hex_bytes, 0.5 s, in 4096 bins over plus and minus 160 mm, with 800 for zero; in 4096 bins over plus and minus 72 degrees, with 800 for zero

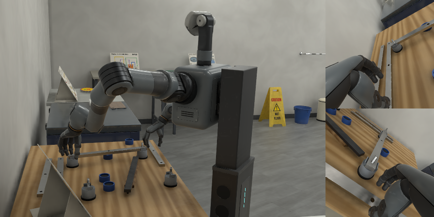R -35 660 2000, 2 100 -7, -97 1 -25, 50, tips 17 13 124, 27 80 125, 6 80 124, -16 80 121. L -373 546 1499, -1 100 0, 66 1 -75, 44, tips 16 -16 124, 26 -77 124, 6 -76 124, -15 -77 121. Base. Camera 712, 1 22 98, 100 -3 0

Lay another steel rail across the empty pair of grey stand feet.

7ED8028DB8007F28008368018298008027D78008007E38038027DD8008008008008008008008B2800800800800800800800800800800800800800800800
